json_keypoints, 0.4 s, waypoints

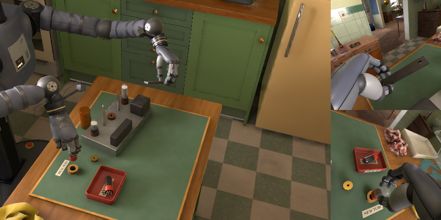R 472 -365 118, 0 0 -100, 68 -73 0, 18, tips 15 30 124, 25 62 126, 5 63 125, -10 40 59, -21 40 53. L 716 -17 198, -1 -52 -86, -86 45 -26, 15, tips 15 -32 124, 24 -62 126, 6 -63 125, -10 -43 55, -22 -42 51. Camera 881 -1162 1073, -10 74 -66, 98 19 7
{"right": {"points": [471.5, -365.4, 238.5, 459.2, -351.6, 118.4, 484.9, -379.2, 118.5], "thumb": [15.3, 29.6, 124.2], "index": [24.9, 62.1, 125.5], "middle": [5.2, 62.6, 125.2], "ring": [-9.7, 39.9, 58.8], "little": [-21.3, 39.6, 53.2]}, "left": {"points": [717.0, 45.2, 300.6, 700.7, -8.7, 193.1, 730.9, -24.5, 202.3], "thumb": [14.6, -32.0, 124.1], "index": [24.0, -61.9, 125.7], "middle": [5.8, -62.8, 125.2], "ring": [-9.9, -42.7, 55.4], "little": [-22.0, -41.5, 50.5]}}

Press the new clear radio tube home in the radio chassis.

{"right": {"points": [490.8, -288.0, 291.1, 481.8, -281.6, 171.1, 500.7, -294.3, 171.2], "thumb": [17.3, 52.9, 115.6], "index": [22.1, 48.8, 120.8], "middle": [5.2, 51.1, 120.3], "ring": [-9.7, 41.5, 56.0], "little": [-21.1, 40.2, 52.3]}, "left": {"points": [717.2, 45.9, 300.5, 707.3, -11.5, 195.0, 724.7, -20.6, 200.3], "thumb": [17.1, -48.0, 119.1], "index": [22.2, -52.5, 122.7], "middle": [6.1, -55.6, 122.2], "ring": [-10.1, -42.1, 55.9], "little": [-21.7, -41.5, 50.4]}}
